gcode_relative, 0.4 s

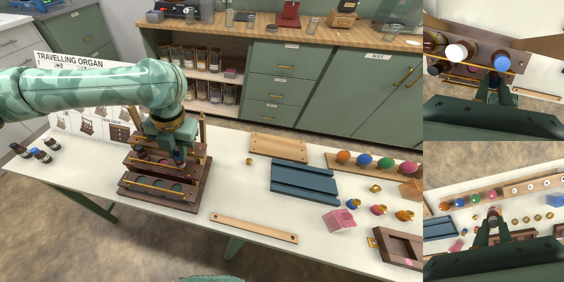R 426 -632 193, 0 1 -100, -23 -97 0, 19. L 435 89 149, 0 0 -100, -23 -97 0, 19. Base. Head 0 50. Camera 173 0 518, 64 0 -77, 0 -100 0

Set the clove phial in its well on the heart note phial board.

T1 G91 G1 X0.0 Y0.0 Z0.0 A0.0 B0.0 C0.0 S0.0
T2 G91 G1 X-0.2 Y-0.3 Z-3.7 A0.0 B0.0 C0.0 S0.0
